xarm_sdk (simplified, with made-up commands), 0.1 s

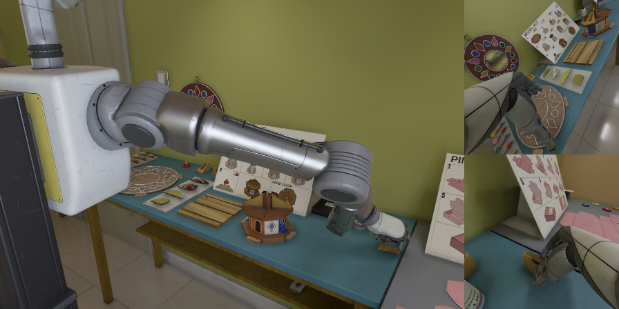R 634 -649 27, 48 3 -88, 6 -100 0, 5, tips 17 35 122, 19 66 124, 7 47 80, -11 43 72. L 498 402 222, 0 0 -100, -82 57 0, 104, tips 9 10 133, 25 -112 135, 6 -113 135, -11 -113 131. Base. Camera -396 -704 650, 81 48 -33, 50 -86 -3
right.set_servo_cartesian([634.1, -649.2, 26.8, 180.0, -28.5, 3.3])
right.set_gripper_position(40)
right.move_thumb(17.1, 35.0, 121.8)
right.move_index(18.6, 65.7, 123.9)
right.move_middle(6.8, 46.6, 80.1)
right.move_ring(-10.7, 43.5, 71.7)
left.set_servo_cartesian([497.7, 402.0, 222.3, 179.8, -0.1, -125.1])
left.set_gripper_position(850)
left.move_thumb(8.8, 10.0, 133.1)
left.move_index(24.9, -112.4, 134.9)
left.move_middle(6.5, -112.6, 135.3)
left.move_ring(-11.4, -113.2, 131.3)
base.move(0.0, 0.0, 0.0)

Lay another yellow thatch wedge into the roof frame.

right.set_gripper_position(0)
right.move_thumb(17.6, 38.9, 122.8)
right.move_index(19.0, 60.8, 123.9)
right.move_middle(6.8, 46.5, 80.6)
right.move_ring(-10.7, 44.1, 71.1)
left.set_servo_cartesian([497.7, 402.1, 222.2, 179.9, -0.1, -125.1])
left.move_thumb(8.8, 9.9, 133.1)
